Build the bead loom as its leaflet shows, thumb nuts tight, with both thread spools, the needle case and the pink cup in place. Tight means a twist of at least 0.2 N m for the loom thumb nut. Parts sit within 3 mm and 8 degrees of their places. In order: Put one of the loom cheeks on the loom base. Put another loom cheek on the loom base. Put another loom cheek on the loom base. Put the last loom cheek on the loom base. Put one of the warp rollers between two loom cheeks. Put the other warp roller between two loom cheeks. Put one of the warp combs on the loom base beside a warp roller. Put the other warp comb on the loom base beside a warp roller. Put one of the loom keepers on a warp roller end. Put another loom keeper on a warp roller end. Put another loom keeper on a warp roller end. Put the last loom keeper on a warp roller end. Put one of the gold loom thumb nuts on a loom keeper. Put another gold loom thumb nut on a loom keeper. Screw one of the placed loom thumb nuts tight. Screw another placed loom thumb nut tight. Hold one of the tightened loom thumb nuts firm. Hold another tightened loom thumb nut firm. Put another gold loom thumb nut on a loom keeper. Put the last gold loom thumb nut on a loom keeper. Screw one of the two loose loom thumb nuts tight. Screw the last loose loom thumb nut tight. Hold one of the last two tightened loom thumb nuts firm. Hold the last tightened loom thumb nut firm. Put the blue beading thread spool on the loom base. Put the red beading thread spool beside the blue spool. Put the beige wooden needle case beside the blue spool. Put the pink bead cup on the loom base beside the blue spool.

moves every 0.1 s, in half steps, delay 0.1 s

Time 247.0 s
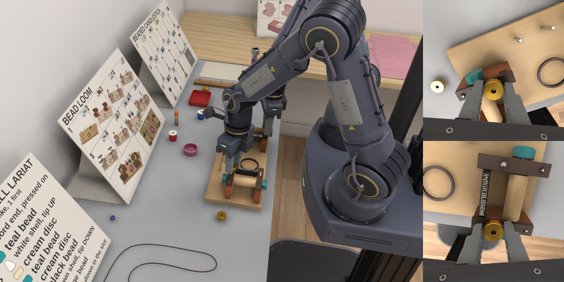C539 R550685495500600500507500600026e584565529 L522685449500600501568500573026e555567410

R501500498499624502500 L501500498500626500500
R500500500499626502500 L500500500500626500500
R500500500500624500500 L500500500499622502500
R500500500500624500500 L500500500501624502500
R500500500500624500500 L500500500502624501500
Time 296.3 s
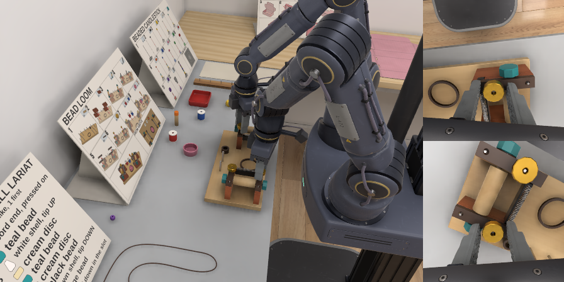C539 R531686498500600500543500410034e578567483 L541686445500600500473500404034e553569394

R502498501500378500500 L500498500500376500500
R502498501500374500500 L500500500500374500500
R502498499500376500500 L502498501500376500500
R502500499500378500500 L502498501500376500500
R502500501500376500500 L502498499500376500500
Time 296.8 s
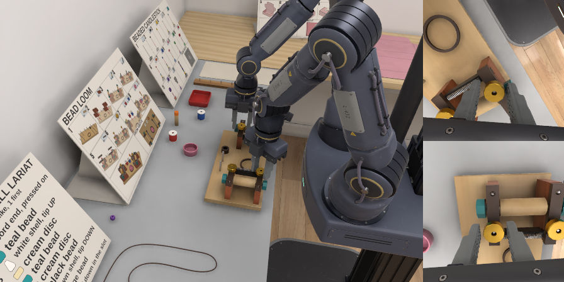C539 R531686498500600500600500498034e578564497 L541686445500600500574500433034e558565400

R502498501498378499500 L502500501500378500500
R502498501498374499500 L502500501500374500500
R502498501500378500500 L502500501500376500500
R502500499500376500500 L502498499500376500500e527492530
R502500499500374500500 L502498499500374500500
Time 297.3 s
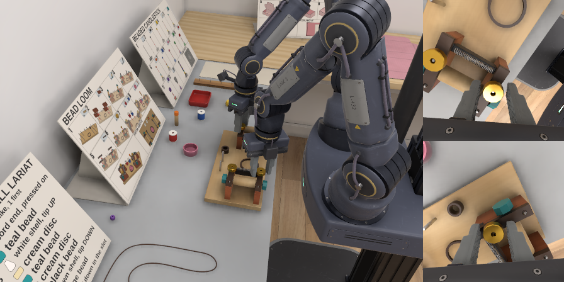C539 R531686498500600500556500583034e577565510 L541686445500600500597500526034e563563406

R502498501500376500500 L502498501500376500500
R502498501500378500500 L502500501500378500500
R501500498500378500500 L502500501500378500500
R502500499500378500500 L502500499502378501500
R502498501500376500500 L502498499502376501500
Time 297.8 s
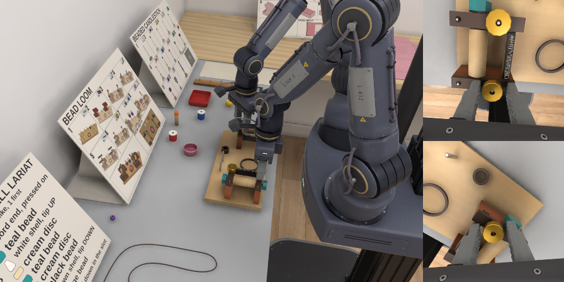C539 R531686498500600500441500581034e575567521 L541686445500600499508501600034e570561415

R502498501500374500500 L502498499500374500500
R500498500500376500500 L500498500500376500500
R501500498500374500500 L501500498500376500500
R502500499500374500500 L502500499500376500500
R502500499500378500500 L502500499500376500500
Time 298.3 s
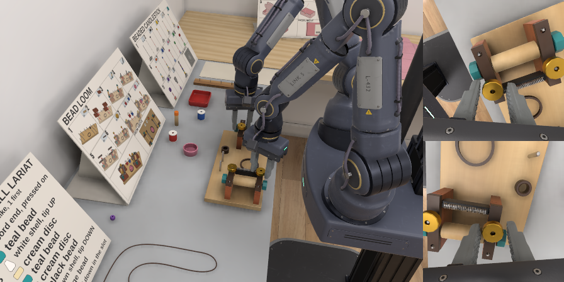C539 R531686498500600500402500482034e574570529 L541686445500600500414500551034e577561424

R502498501500378500500 L502500501500376500500
R502498501500376500500 L502498499500376500500
R502500499500374500500 L502498499499376502500
R502500499500374500500 L502500499499376502500
R501498498498384499500 L500500500500386500500
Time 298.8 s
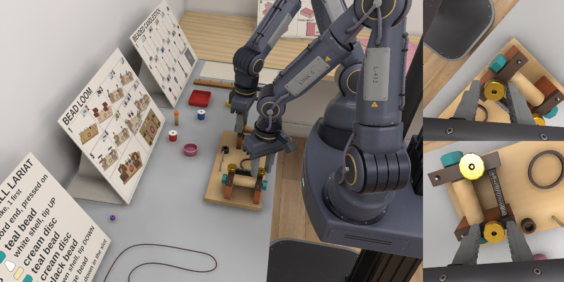C539 R531686498500600500462501408034e573574537 L541686445500600500411500454034e586563437

R501498498498428499500 L500500500500428500500
R501500498500472500500 L501498498500472500500
hold
hold
R502498499499500502466 L502500499500502500466
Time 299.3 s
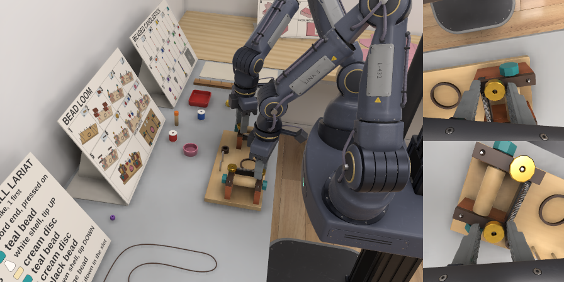C539 R531686498500600500527500404034e572577541 L541686445500600500458500409034e591566445

hold
hold
hold
hold
hold
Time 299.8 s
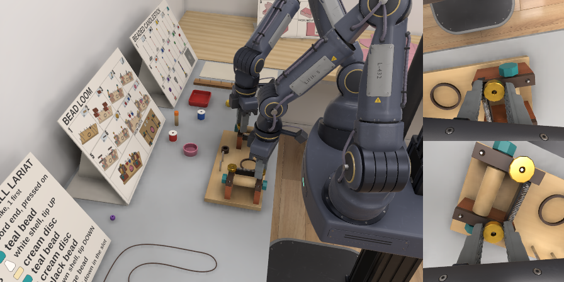C539 R531686498500600500527500404026e572577541 L541686445500600500457500410028e591566445

R500498500500510500500 L502500501502508501500
R500498500500550500500 L502500501502550501500
R501498498500594500500 L502500501500594500500
R501498498500620500500 L502500501500618500500
R500498500500628500500 L502500501500626500500
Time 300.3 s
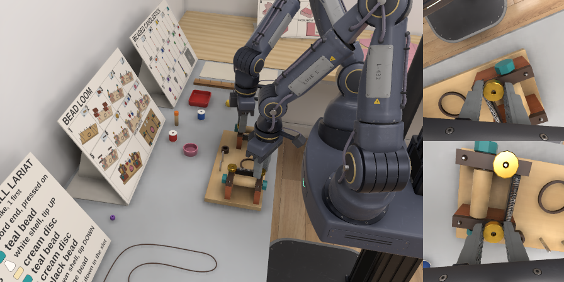C539 R531686498500600500506500400026e573575539 L541686445500600500439500421026e588564440

R500498500500626500500 L502500501501628498500
R500498500500622500500 L502500501501624498500
R500498500500626500500 L502500501502624499500
R500498500500626500500 L502500501502624501500
R500498500500624500500e505484460 L502500501500624500500
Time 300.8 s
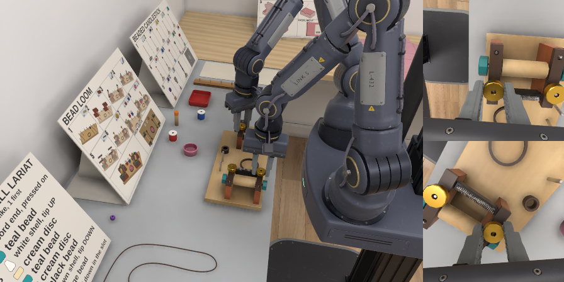C539 R531686498500600500408500461026e574571532 L541686445500600499405500531026e579561427

R500498500500624500500 L502500501500626500500
R500498500500624500500 L502500501501624498500
R500498500500624500500 L502500501501622498500
R500498500500626500500 L502500501500624500500
R500498500501626498500 L502500501500624500500
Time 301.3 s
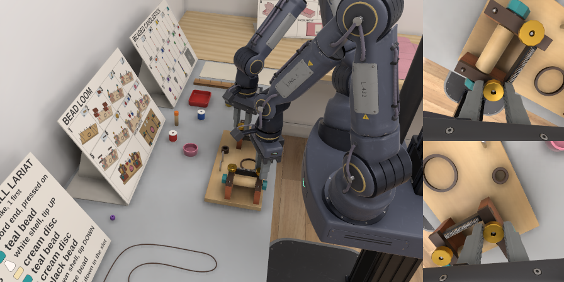C539 R531686498500600500424500565026e575568522 L541686445500600500485500599026e571561416

R500498500500626500500 L502500501500626500500
R501498498500626500500 L502500501500626500500
R501498498500624500500 L501500502500624500500
R501498498500624500500 L501500502500624500500
R501498498500626500500 L501500502500626500500
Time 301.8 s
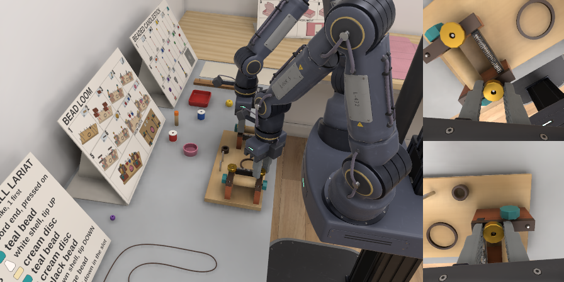C539 R531686498500600500514500599026e576565513 L541686445500600500575500566026e565562408

R501498498500624500500 L501500502500624500500
R501498498502626501500 L501500502501626498500
R501498498502624501500 L501500502501624498500
R501498498500624500500 L501500502502624501500
R501498498500626500500 L501500502502626501500
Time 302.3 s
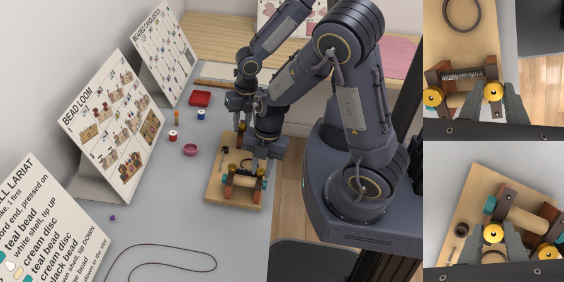C539 R531686498500600500598500521026e577564501 L541686445500600499588500452026e558565401

R501498498500624500500 L504500501500624500500
R501498498500624500500 L504500501500624500500e482510484
R502498499499624502500 L504500501500624500500
R502498499502624501500 L504500501500624500500
R502498499502624501500 L504500501500624500500
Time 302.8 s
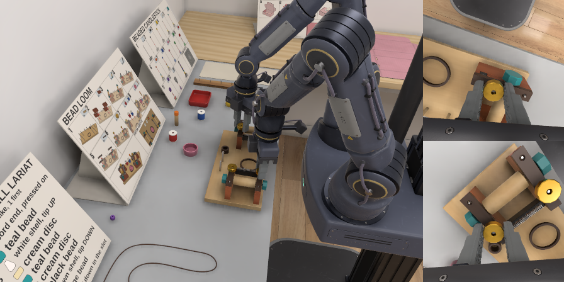C539 R531686498500600499561499421026e578566487 L541686445499600500495500400026e553568396

R502498499500614500500e499526429 L502500501500614500500
R500498500500574500500 L502500501500574500500
R502498501500528500500 L502500501500530500500
hold
hold
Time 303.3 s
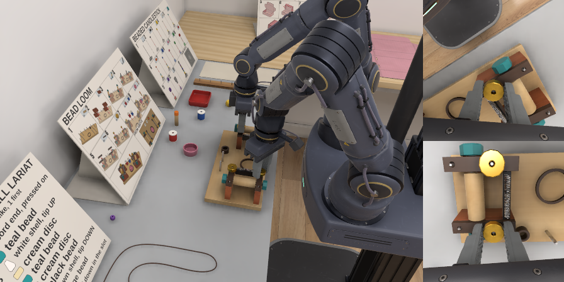C539 R531686498500600500488500401026e578570473 L541686445499600500426500433026e550571391

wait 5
R502498501500500500510 L502500501500500500510
R502498501500500500508 L502500501500500500508
hold
hold
hold
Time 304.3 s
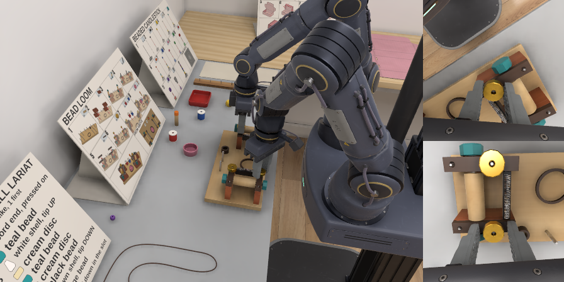C539 R531686498500600500488500401036e578570473 L541686445499600500426500433026e550571391

hold
R502500501500474500500 L502498501500472500500
R502500501500426500500 L502498501500426500500
R501500502500390500500 L502498501500390500500
R501498502500376500500 L504498501500376500500
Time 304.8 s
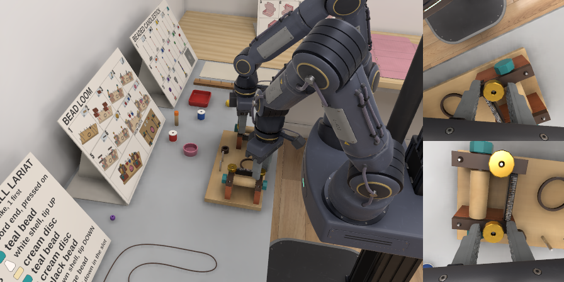C539 R531686498500600500501500400034e578569477 L541686445500600500435500424034e551570392

R502498501500374500500 L502498501500374500500
R502498499499378502500 L502500501500378500500
R502498501499376502500 L502500501500374500500
R502498501500376500500 L502498501500374500500
R502498501500376500500 L502498501500376500500
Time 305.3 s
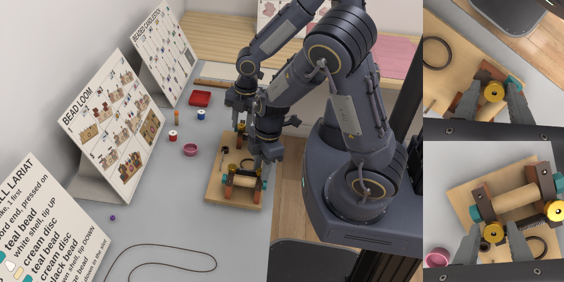C539 R531686498500600500594500465034e578565492 L541686445500600500548500412034e556567398

R502500501500374500500 L502500501500374500500
R502500501500378500500 L502500499500376500500
R502498499500376500500 L502498499500376500500
R502498499500374500500 L502498499500374500500e527488530
R502498501500378500500 L502498501500378500500
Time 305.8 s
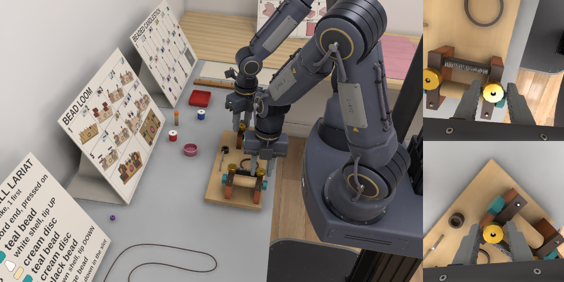C539 R531686498500600500572500569034e577564506 L541686445500600500600500505034e561564404

R502500501500374500500 L500500500500374500500
R502500501500376500500 L500500500500376500500
R502500499500378500500 L502500501500378500500
R502498499500376500500 L502498499500376500500
R502498499500376500500 L502498499500376500500
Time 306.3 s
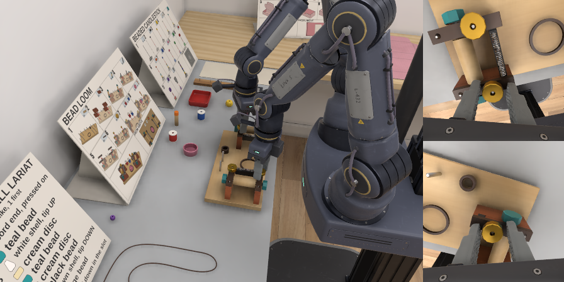C539 R531686498500600500471500596034e576566517 L541686445500600500540500591034e567561412

R502498501500378500500 L502498499500378500500
R502498501500376500500 L502500501500376500500
R500498500500376500500 L502500501500376500500
R501500498500378500500 L502500499500378500500
R501500498499378502500 L501498498499378502500
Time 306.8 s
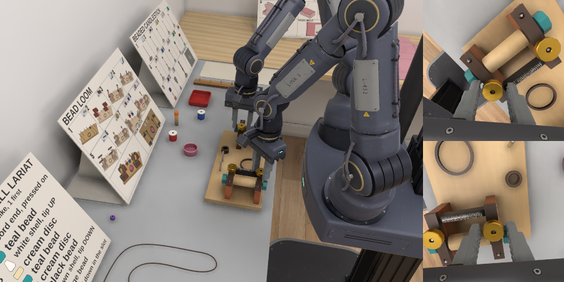C539 R531686498500600500401501515034e575569527 L541686445500600500435500576034e574561421

R502500499499376502500 L502498499499376502500
R502498501500378500500 L502498501500378500500
R502498499500376500500 L502500499500378500500
R502500499500376500500 L501500498500376500500
R502500499500374500500 L502500499500376500500
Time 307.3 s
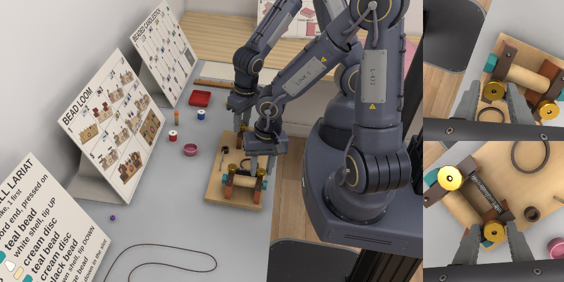C539 R531686498500600500442500419034e573573535 L541686445500600500403500476034e583562433

R502500501500378500500 L502500499500378500500
R500498500499404502500 L501500498499404502500
R501498498499448502500 L501498498499448502500
R501498496500484500500 L502498499
hold
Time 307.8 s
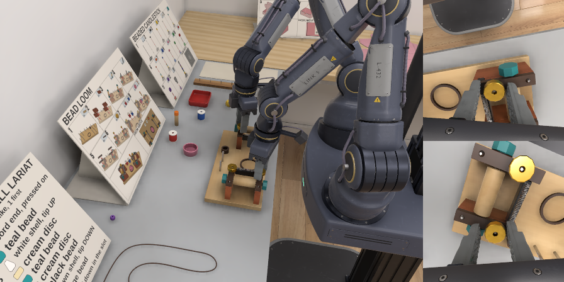C539 R531686498500600500526500404034e572576541 L541686445500600500457500410034e590566445

hold
R502498501500502500466 L501500498500502500466
hold
hold
hold
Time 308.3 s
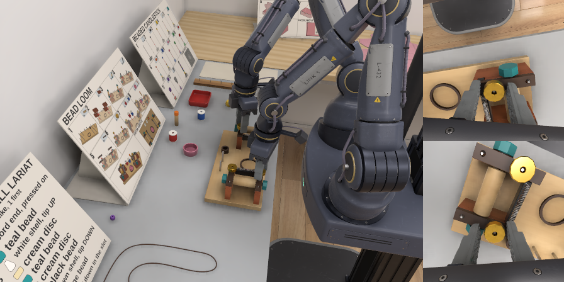C539 R531686498500600500527500404034e572577541 L541686445500600500457500410034e590566445

hold
hold
hold
hold
R502500501502526501500 L502498501500526500500
R502500501502574501500 L502500501500572500500
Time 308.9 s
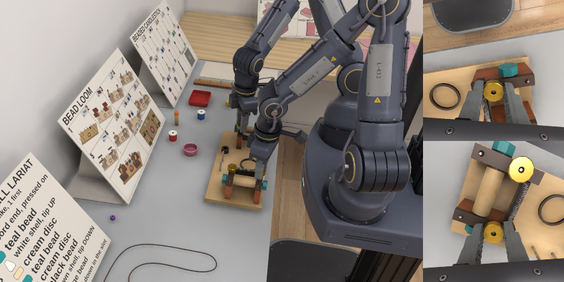C539 R531686498500600500527499404026e572577541 L541686445500600500457500410026e590566445

R502500501502610501500 L502500501500610500500
R502500501502624501500 L502500501500626500500
R502500501500624500500 L502500501501626498500
R502500501500626500500 L502500501501626498500
R501500502500626500500 L502500501501624498500
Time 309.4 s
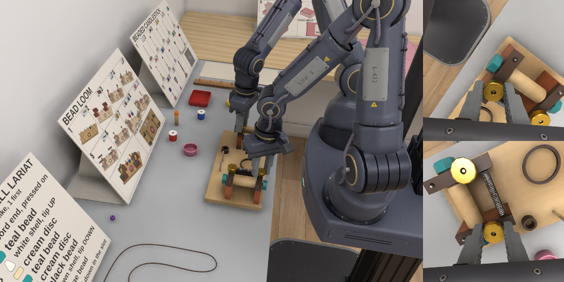C539 R531686498500600500452500412026e573573535 L541686445500600499406499465026e583562434

R501500502502626501500 L502498501502624499500
R501500502502624499500e503484459 L502498501502624499500
R501500502501624498500 L502498501500624500500
R501500502500626500500 L502498501500626500500
R501500502500626500500 L502498501500624500500
